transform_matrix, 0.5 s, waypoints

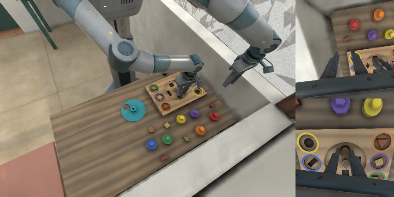R 503 243 57, 0 0 -100, -5 -100 0, 30. L 611 428 212, 0 0 -100, 10 -99 0, 38. Base. Camera 855 -150 804, -45 21 -87, 37 93 3
right matrix: 0.999 -0.049 0.003 0.503 -0.049 -0.999 -0.001 0.243 0.003 0.001 -1.000 0.057; gripper: 0.030
left matrix: 0.995 0.104 -0.001 0.611 0.104 -0.995 0.004 0.428 0.000 -0.004 -1.000 0.212; gripper: 0.038
base: 0.000 0.000 0.000

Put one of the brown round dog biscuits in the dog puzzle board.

right matrix: 0.999 -0.050 0.004 0.503 -0.050 -0.999 -0.001 0.242 0.004 0.001 -1.000 0.037; gripper: 0.027
left matrix: 0.994 0.108 -0.004 0.611 0.108 -0.994 0.000 0.428 -0.004 -0.001 -1.000 0.212
